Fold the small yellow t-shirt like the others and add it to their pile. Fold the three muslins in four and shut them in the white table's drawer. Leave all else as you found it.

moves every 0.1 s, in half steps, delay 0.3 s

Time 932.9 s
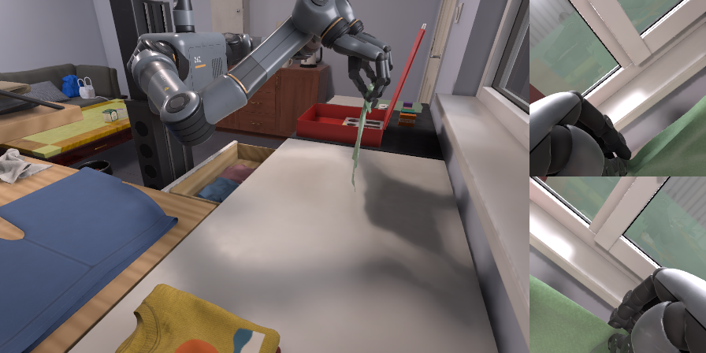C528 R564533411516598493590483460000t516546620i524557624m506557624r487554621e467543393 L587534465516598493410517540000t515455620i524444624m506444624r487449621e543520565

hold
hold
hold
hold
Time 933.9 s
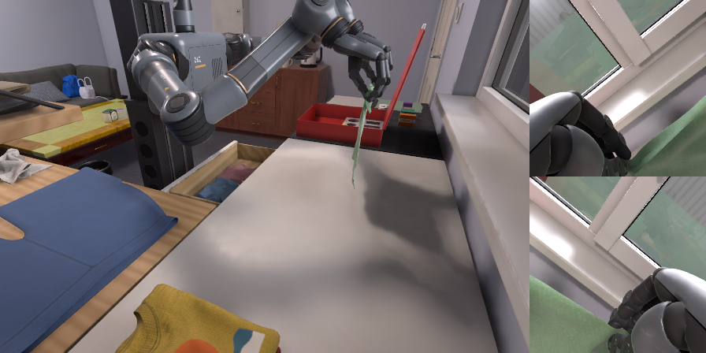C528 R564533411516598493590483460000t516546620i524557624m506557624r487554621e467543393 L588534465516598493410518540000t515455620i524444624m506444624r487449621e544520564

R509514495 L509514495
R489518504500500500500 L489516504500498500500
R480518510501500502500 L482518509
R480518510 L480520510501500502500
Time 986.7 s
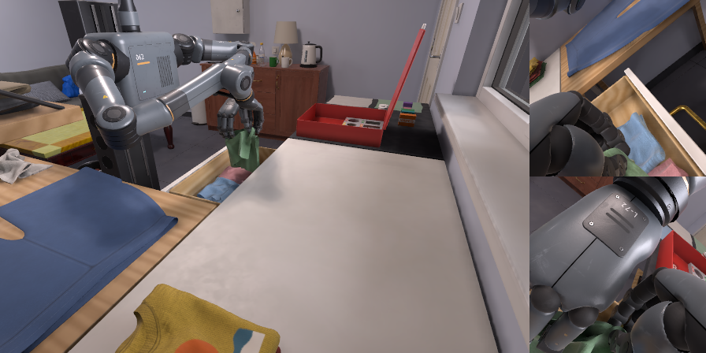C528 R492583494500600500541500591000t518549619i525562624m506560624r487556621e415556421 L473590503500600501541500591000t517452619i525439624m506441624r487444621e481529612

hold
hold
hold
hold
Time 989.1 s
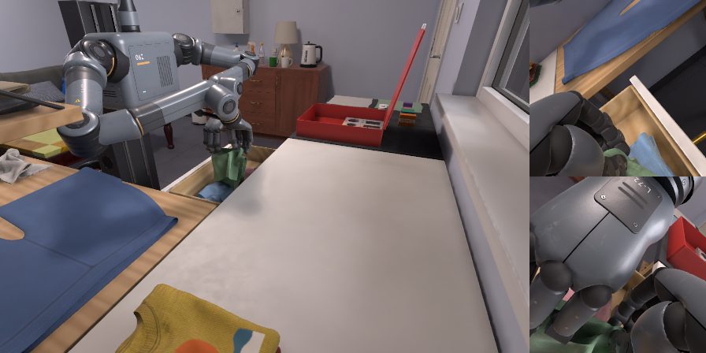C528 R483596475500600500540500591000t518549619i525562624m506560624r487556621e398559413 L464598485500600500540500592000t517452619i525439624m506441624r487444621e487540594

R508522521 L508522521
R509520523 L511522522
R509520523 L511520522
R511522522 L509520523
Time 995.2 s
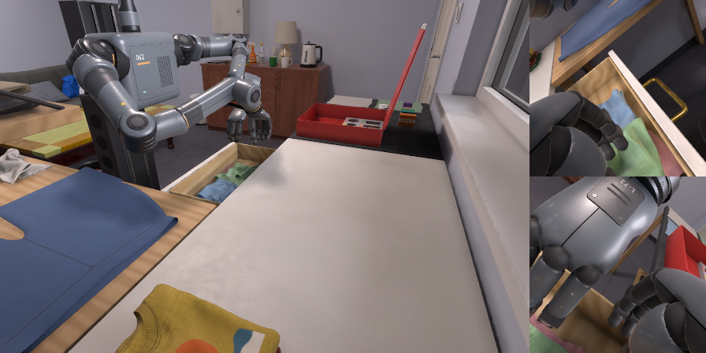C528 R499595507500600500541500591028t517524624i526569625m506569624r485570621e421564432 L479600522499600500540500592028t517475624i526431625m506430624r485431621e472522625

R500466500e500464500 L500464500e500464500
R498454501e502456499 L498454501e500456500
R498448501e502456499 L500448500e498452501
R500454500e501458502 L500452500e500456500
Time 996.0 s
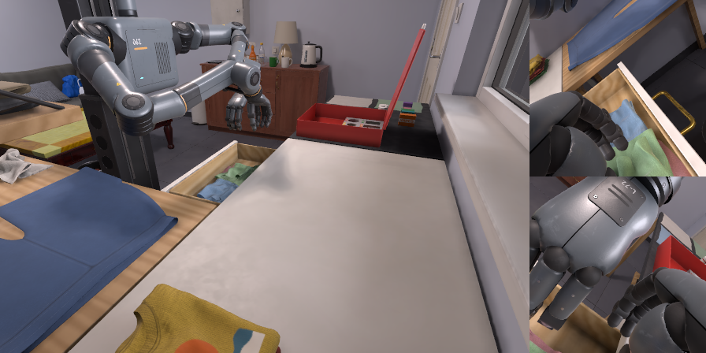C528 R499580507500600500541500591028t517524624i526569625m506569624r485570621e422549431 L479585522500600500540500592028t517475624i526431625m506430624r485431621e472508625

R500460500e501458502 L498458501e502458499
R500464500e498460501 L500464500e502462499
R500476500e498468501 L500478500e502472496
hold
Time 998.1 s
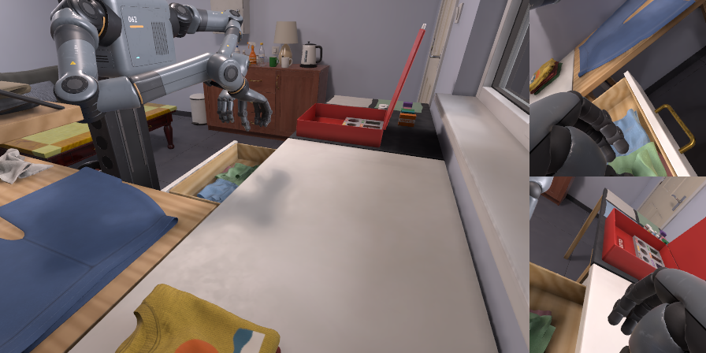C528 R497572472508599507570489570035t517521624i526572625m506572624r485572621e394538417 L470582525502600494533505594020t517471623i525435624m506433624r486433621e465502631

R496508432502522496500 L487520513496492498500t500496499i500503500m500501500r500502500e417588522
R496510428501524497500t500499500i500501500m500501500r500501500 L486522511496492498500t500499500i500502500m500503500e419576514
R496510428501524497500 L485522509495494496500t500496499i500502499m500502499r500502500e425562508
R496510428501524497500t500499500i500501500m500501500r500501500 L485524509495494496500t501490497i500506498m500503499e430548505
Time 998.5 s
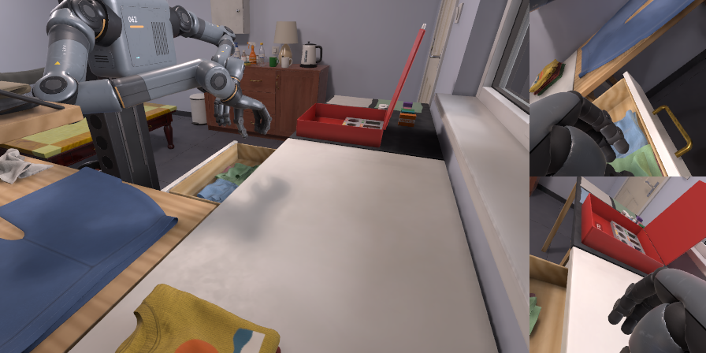C528 R496573458512599509580485559036t516520624i526573625m506573624r485573621e385538414 L466586526503600491530507595020t517470623i525435625m506433625r486435621e450522637

R498510427501526497500 L484522508496494498500t501500500i500501500m500501500r500502500e444532504
R498508427501526497500t500498500i500501500m500501500r500501500 L484522508496494498500t501494499i500504500m500502500e456516505
R497510429501524497500t500499500 L483522506496494498500t499505502i500498501m500501501
R497510429501524497500t500498500i500501500m500501500r500501500 L481522507496494498500t499502501i500499500r500501500
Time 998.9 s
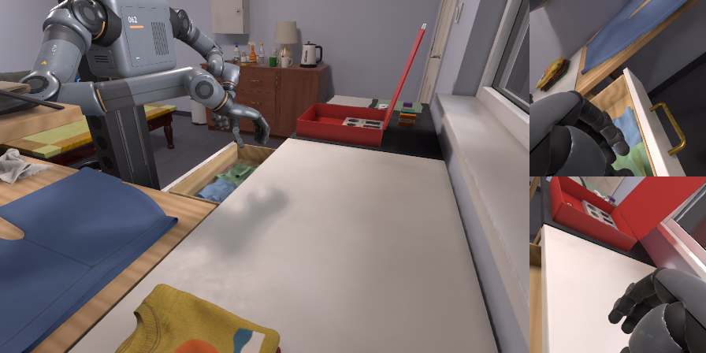C528 R495575442515599507589483543038t516520624i526574625m506574624r485574621e378537413 L463591528506599488526510596008t517463622i525440623m506436624r486437621e435532638

R499510428502524496500 L482522509495494496500t500492498i500505499m500504499
R499506447501518497500 L488516507t500499500i500500501m500501500
R497504476499508498500 Lt501492498i500504499m500503499
L500502500t499507502i500498501m500500501
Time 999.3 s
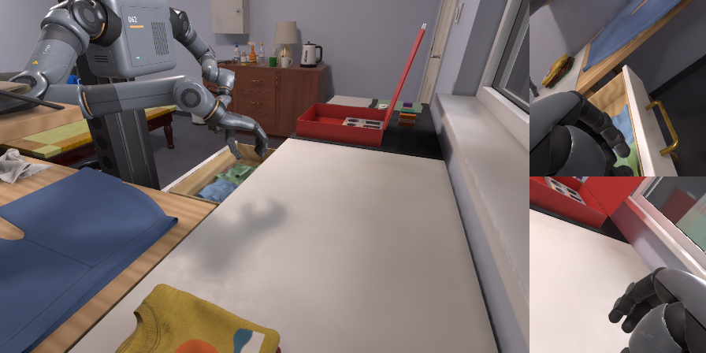C528 R494577426519598505595481525040t516518623i526575625m506575624r485575621e373537413 L459596530508599485521513597010t517465623i525439624m506437625r486439621e428533640

R501500502
L500500500500498500500
hold
R500500507500502500500m500501500r500501500 L497500499
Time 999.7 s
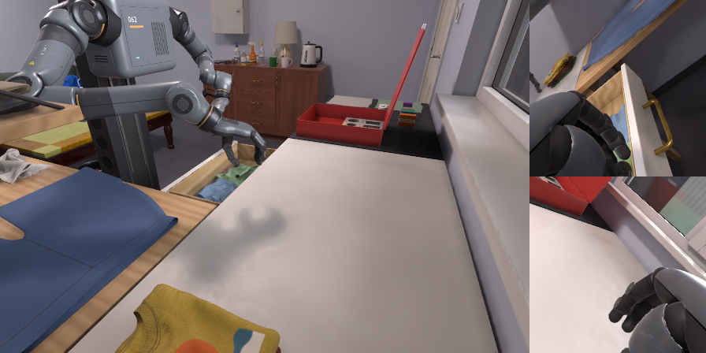C528 R494578421520598504596479519041t516517623i526575625m506576624r485575621e372537413 L458598530510598484521514597005t517462623i525441624m506440625r486439621e427533640

R496508533499506503500 L494506501497498499500
R492516556500510504500 L490510506496496498500
R490518564500514504500 L486512508496496498500
R489516567499514505500i500501500 L484512508496496498500
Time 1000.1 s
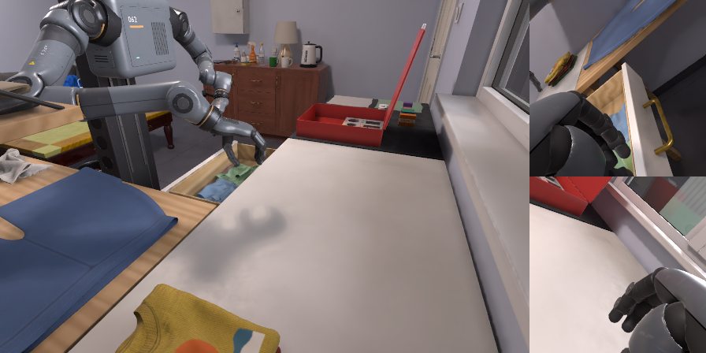C528 R494578422520598504596480518042t516517623i526575625m506576625r485576621e372539414 L457598530510598484520514597010t516466624i525440625m506439625r486439621e425534640

R489518567499512505500 L485514507496496498500
R491518566500512504500t501499500i500501500r500501500 L487514506496496498500
R491518566500514504500 L487514506496494498500
R491518566499514505500t500499500i500501500m500501500 L485512507493494497500
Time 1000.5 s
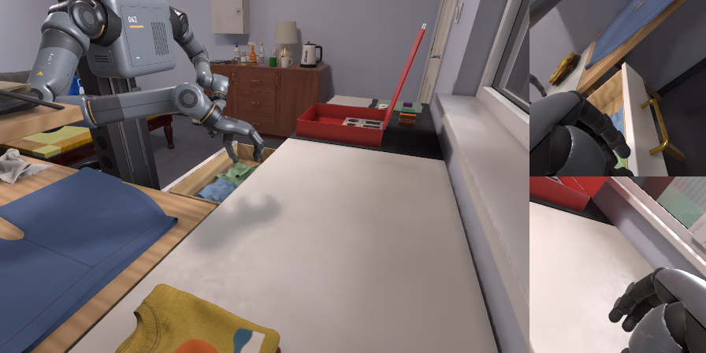C528 R492582437516599502598484508042t516517623i526576625m506576625r485576621e372548422 L454601532512598481517516597010t516467624i525440625m506439625r486439621e419533641

R490518564499514505500 L486512508493496497500
R491518566500512504500r500501500 L488514507496496498500
R491518566501512506500 L487514506496496498500
R490518564501514506500t500499500i500501500 L487514506496494498500
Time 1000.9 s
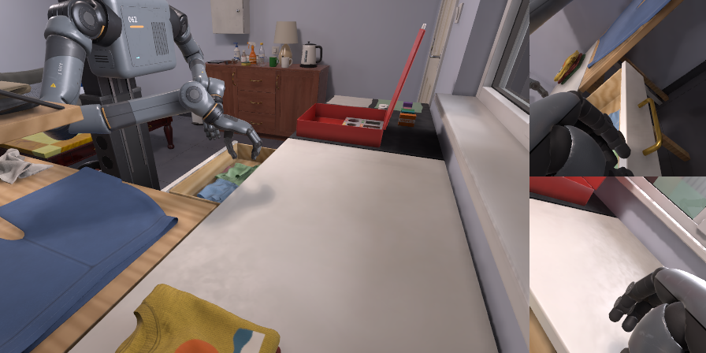C528 R490587451513599500599487498044t517517623i526577625m506577625r485577621e373556431 L451604533515596478514520597010t516467624i525440625m506439625r486439621e414532642

R490518564499514505500 L485514507496494498500
R492522563499512505500 L487514506496496498500
R493530558500512504500 L493524504496496498500
R496538551502512503500e507514535 L497536502496496498500
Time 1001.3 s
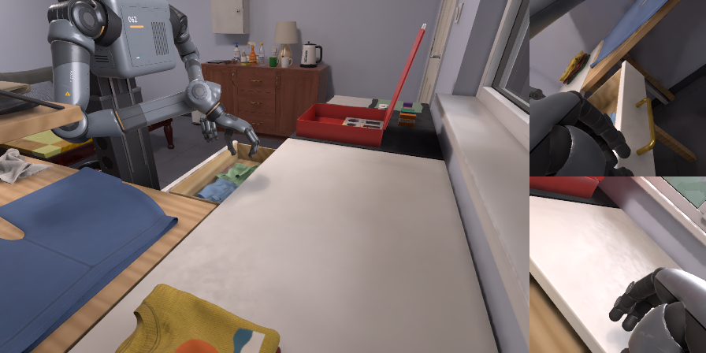C528 R487591465509600499599491487045t517516624i526578625m506577625r485578621e376562441 L449607534517595476510523597010t516467624i525440625m506439625r486439621e408532642

R497544549502512503500 L498540501497496499500
R496544547500512504500m500501500 L498540501497496499500
R494544548500512504500 L498540501495496499500
R497542549501512502500 L498538501495496499500
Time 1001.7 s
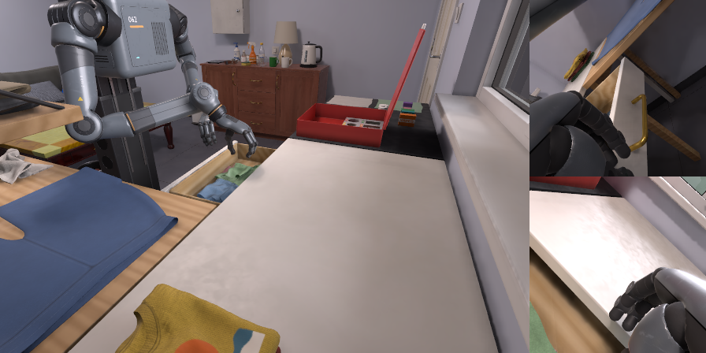C528 R486598477505600499597495478045t517516623i526578625m506577625r485578621e378566450 L447613535519594473508526596010t516467624i525440625m506439625r486439621e406534641

R496542547501512502500 L498538501496496498500
R496542547502512503500e512506532 L498540501496496498500
R496544547502512503500e526500512 L497540499497496499500
R495540543500510504500e532496499 L498536501497496499500
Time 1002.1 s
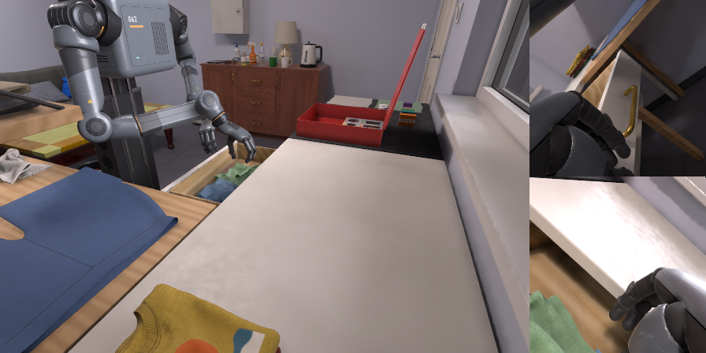C528 R485608488503600499595497468046t517516623i526578625m506578625r485578621e379568459 L447622535521593471505529596010t516467624i525440625m506439625r486439621e406537639

R497524525501506502500e521498497 L500520500
hold
hold
hold
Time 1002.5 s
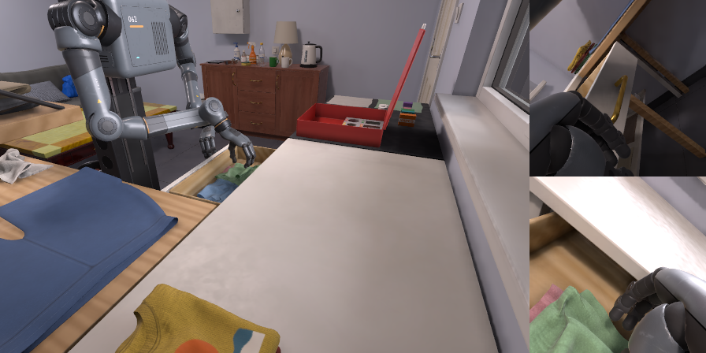C528 R484617497500600499592500460046t517516623i526578625m506578625r485578621e384568460 L447630535523592469503531595010t516467624i525440625m506439625r486439621e407540637

hold
hold
R500508500
R499518498
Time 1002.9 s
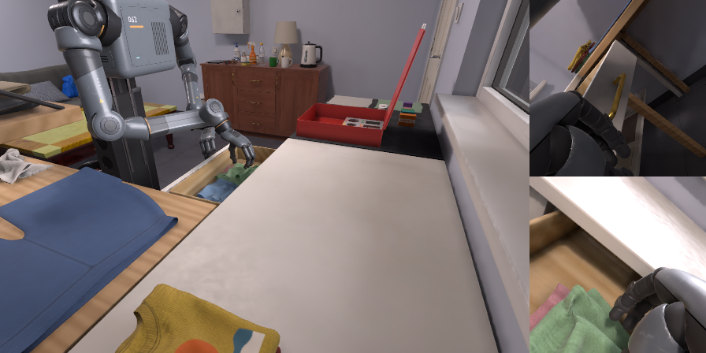C528 R484617498500600500592500460046t517516623i526578625m506578625r485578621e384568460 L447630535523592469503531595010t516467624i525440625m506439625r486439621e407540637

R499522498
R499522498
R500522500
R500520500
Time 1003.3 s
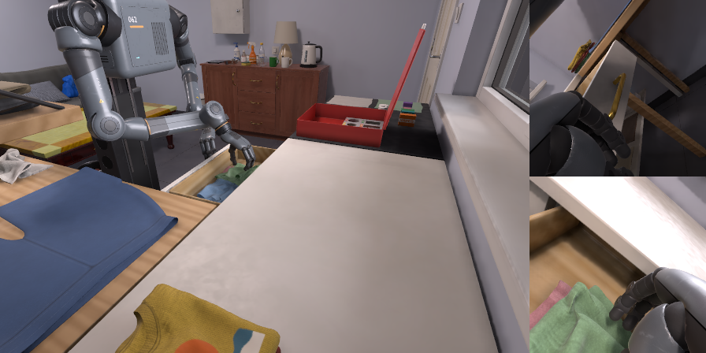C528 R484620497500600500592500460046t517516623i526578625m506578625r485578621e384568460 L447630535523592469503531595010t516467624i525440625m506439625r486439621e407540637

R500512500
hold
hold
hold
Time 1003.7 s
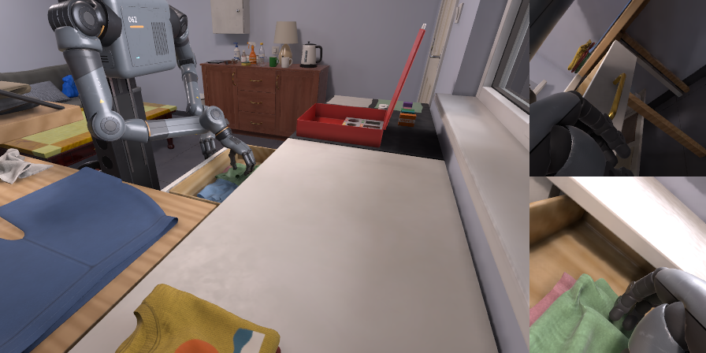C528 R484624497500600500592500460046t517516623i526578625m506578625r485578621e384568461 L447630535523592469503531595010t516467624i525440625m506439625r486439621e407540637

R499504498499502503500i500499500m500499500
R501510497t500503500i500497500m500497500r500497500
R502508499500500500500t500505500i500498500m500499500
R502502499t501515498i499493499m500496499r500495500
R501500497t500503500i500496500m500496500
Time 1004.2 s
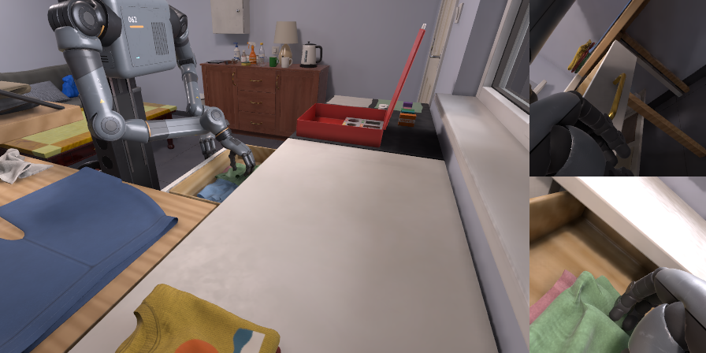C528 R484625497499600500591501459044t517516624i526577625m506577625r485577621e385568461 L447630535523592469503531595010t516467624i525440625m506439625r486439621e407540637

R502500496t500505500i500496500m500497500r500495500
R503500498t501514497i499491499m500494499r500495500
Rt500502500i500496500m500496500r500495500
R502500499t500499501i500497501m500496501r500496500
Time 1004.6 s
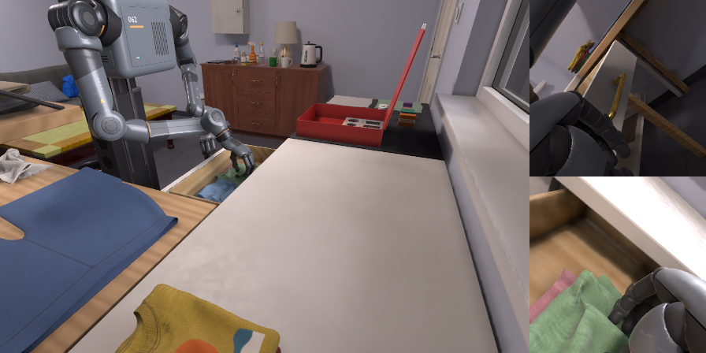C528 R485626497499600500591500459032t517524623i526572624m506573624r485572621e385568461 L447630535523592469503531595010t516467624i525440625m506439625r486439621e407540637

R503500498t499497502i500498501m500497501r500495500
Ri500496500m500495500
R502500499t500503499i500496499m500498499r500495500
R502500499t502515495i499490497m500495498r501494500
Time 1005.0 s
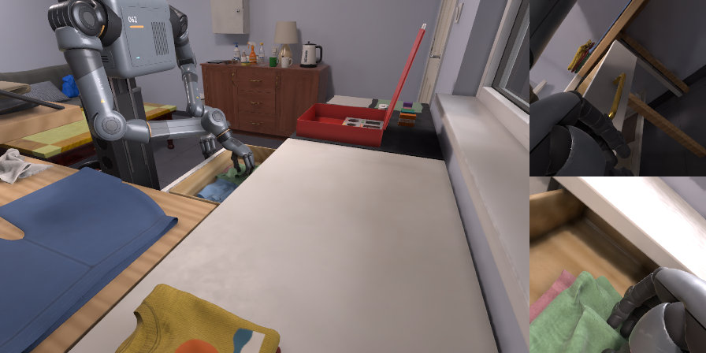C528 R485626496499600500591500459023t517528623i525566625m506568625r486566621e385568461 L447630535523592469503531595010t516467624i525440625m506439625r486439621e407540637

R503500498t500504500i500495500m500496500
hold
R502500499t499497502i500499501m500497501r500496500
R503498498t500501501i500496501m500496501r501494500
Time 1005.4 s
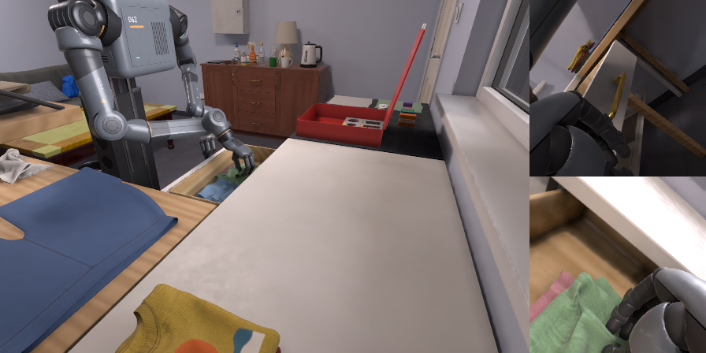C528 R486626496499600500591501459006t518538621i524558623m506563623r486560621e386568461 L447630535523592469503531595010t516467624i525440625m506439625r486439621e407540637

Rt500504500m500495500r501494500
Rt500504500i499495500m500495500r501494499
Rt500505500i499493499m500494500r501494499
Rt500504500i499493499m500495500
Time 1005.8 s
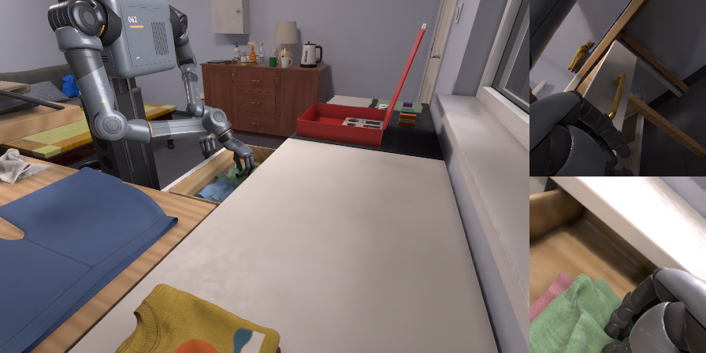C528 R486626496499600500591501459005t517536624i524556625m506558625r487554622e386568461 L447630535523592469503531595010t516467624i525440625m506439625r486439621e407540637

Rt500505500m500494500
Rt500507499m500494499
Rt501513496i499492497m500497498
Rt504528489i499483493m500493496
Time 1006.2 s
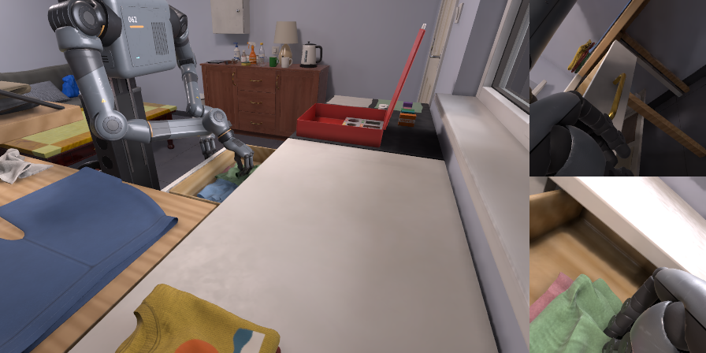C528 R486626496499600500591500459000t516537624i524551625m506552625r487548621e386568461 L447630535523592469503531595010t516467624i525440625m506439625r486439621e407540637

Rt506540479i498476488m500489493
Rt507540479m500488494
Rt507539479
hold
R501500497
R500500493
R500500488
R498500485
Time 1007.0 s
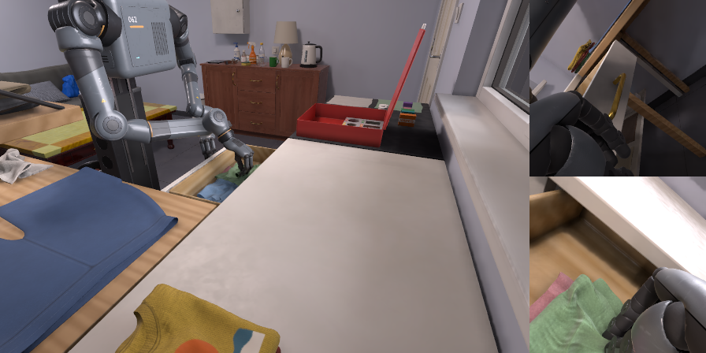C528 R486626496499600500591500459000t515540624i524549625m506551625r487548621e386568461 L447630535523592469503531595010t516467624i525440625m506439625r486439621e407540637

R498498485
R499498487
R499500487
R498500485
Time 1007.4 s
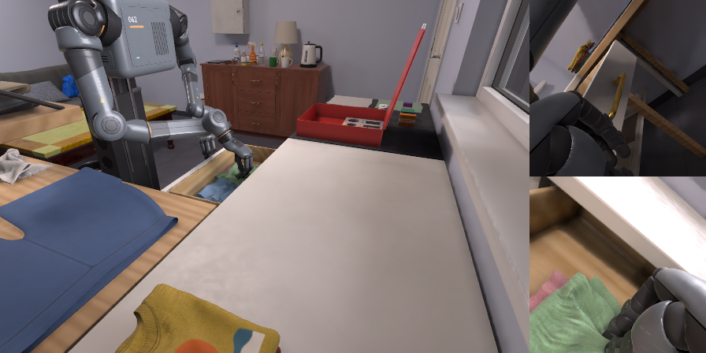C528 R486625493499600500591500459000t515540624i524549625m506551625r487548621e385568459 L447630535523592469503531595010t516467624i525440625m506439625r486439621e407540637

R498500485
R499498487
R499498487
R499500491
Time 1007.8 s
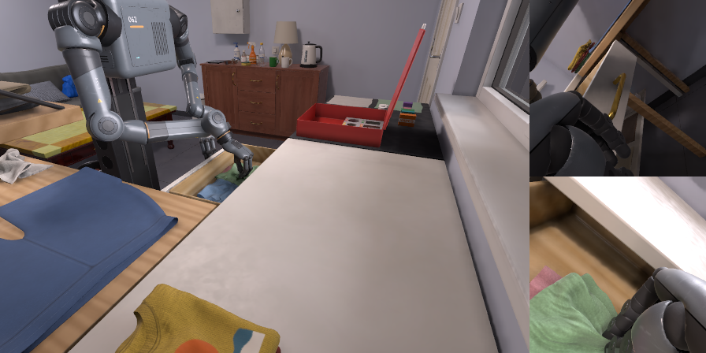C528 R486625490499600500591500459000t515540624i524550625m506551625r487548621e384568458 L447630535523592469503531595010t516467624i525440625m506439625r486439621e407540637

hold
hold
R500502500
R500504500
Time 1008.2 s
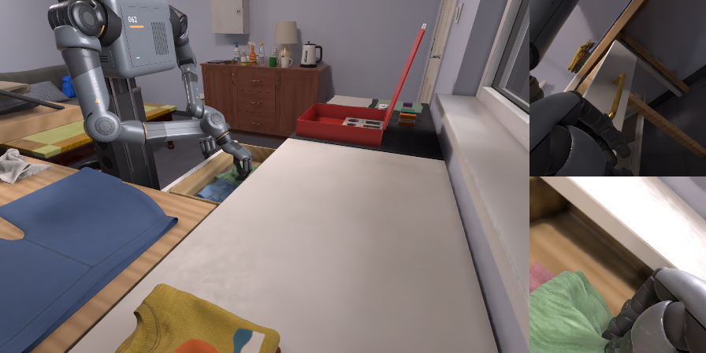C528 R486625488499600500591500459000t515540624i524550625m506551625r487548621e383568457 L447630535523592469503531595010t516467624i525440625m506439625r486439621e407540637

R498506501503498501500t506529486i499484492m500492495r500502501
R498506501t503514495i500495497m500497498r500504500
R498504501t502497499i501507499m500506499r499511501e503498493
R495502503t502499500i500503500m500502500r500505500
R494500501t502493500i501508499m500507499r499507500
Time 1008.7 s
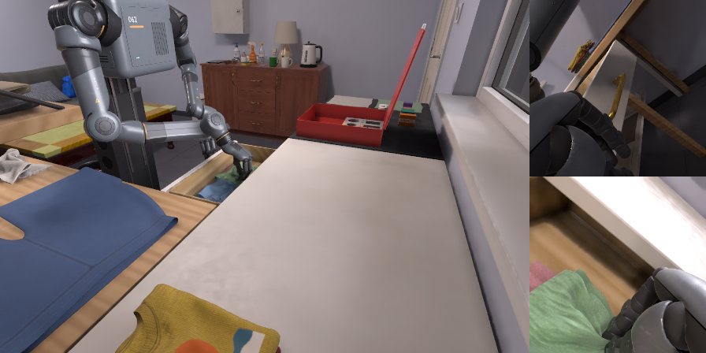C528 R486626488499600501592501460000t515540624i524550625m506552625r487549621e383568457 L447630535523592469503531595010t516467624i525440625m506439625r486439621e407540637

R494500501t501495500i500505500m500503500r500502500
R495498503t500491500i501508500m500508500r499508500
R495500503t500497500i500502500m500503500r500503500
R495500503t500493500i501506500m500507500r499507500
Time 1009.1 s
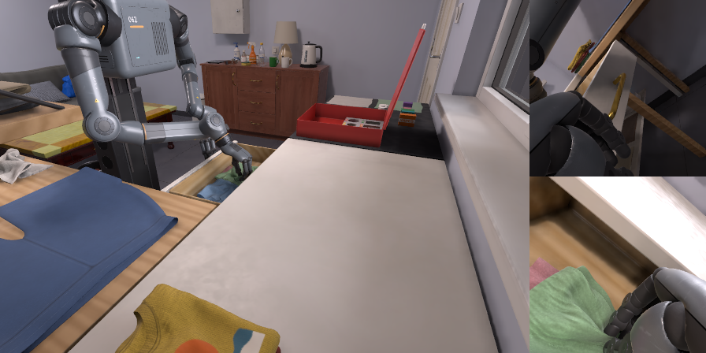C528 R485627488499600501592501460004t517537623i524557624m506557624r487557621e383567456 L447630535523592469503531595010t516467624i525440625m506439625r486439621e407540637

R495500503t500497500i500503500m500503500r500503500
R494500501t500492500i501508500m500507500r499508500
R494500501t500497500i500503500m500502500r500503500
R495500503t500493500i501507500m500507500r499507500
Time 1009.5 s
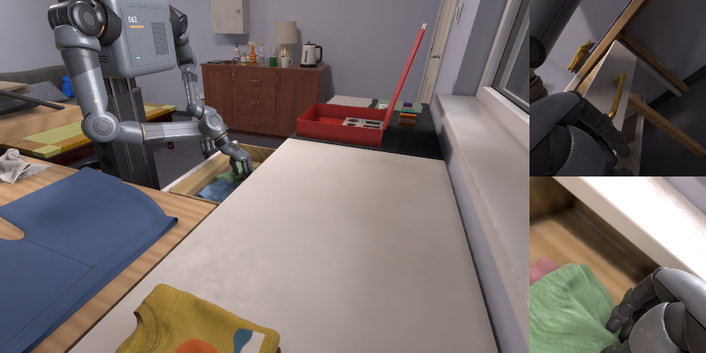C528 R483626489499600501592501460017t517530623i525564624m506564624r486564621e382568456 L447630535523592469503531595010t516467624i525440625m506439625r486439621e407540637

R495500503499500503500t500497500i500502500m500503500r500502500
R494500501t500493500i501507500m500507500r499507500
R494500501500500500500t500498500i500502500m500502500r500502500
R494500501t500493500i501506500m500506500r499507500
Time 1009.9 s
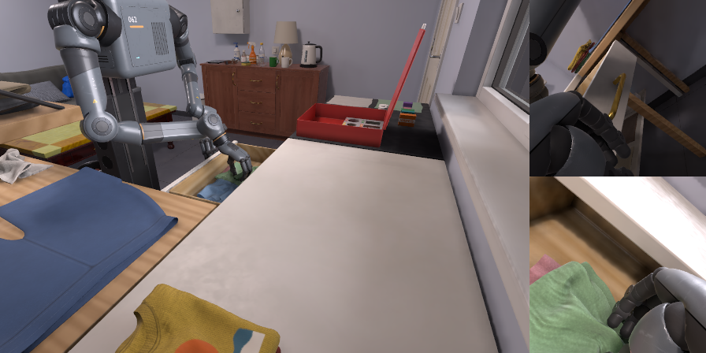C528 R482627489499600501592501460030t517524623i526570624m506570624r485570621e381568456 L447630535523592469503531595010t516467624i525440625m506439625r486439621e407540637

R495500503t500497500i500502500m500502500r500502500
R495500503t500493500i501506500m500507500r499506500
R495500503t500498500i500502500m500502500r500502500
R495498503t500494500i501507500m500507500r499507500
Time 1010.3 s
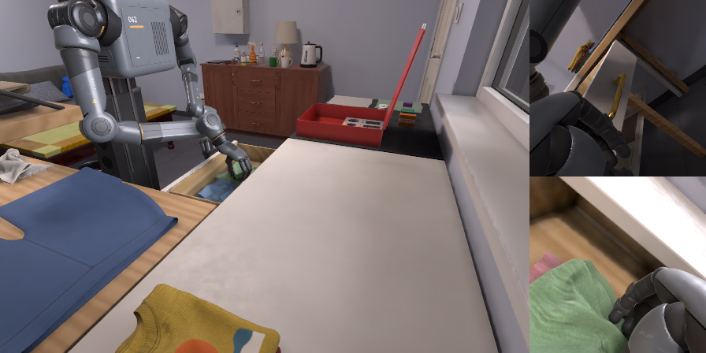C528 R481626490499600501592502460041t517518623i526575624m506575624r485576621e380568456 L447630535523592469503531595010t516467624i525440625m506439625r486439621e407540637

R496498500t500495500
R497500499m500504500
Rr500501500
hold
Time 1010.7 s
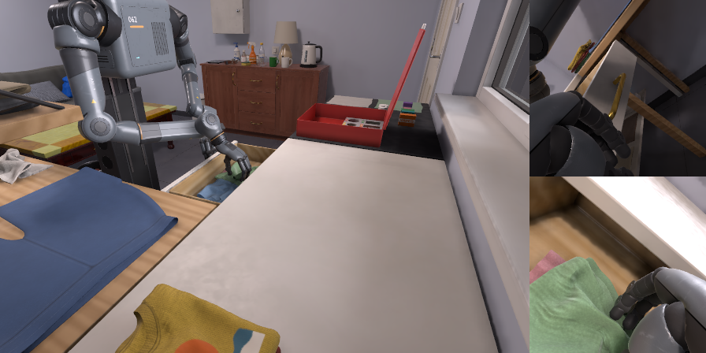C528 R480626491498600501592502460052t517513623i527581624m506581624r484582621e379568456 L447630535523592469503531595010t516467624i525440625m506439625r486439621e407540637

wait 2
R500480500
R500462500499502498500
R499456498
R498456497499500498500
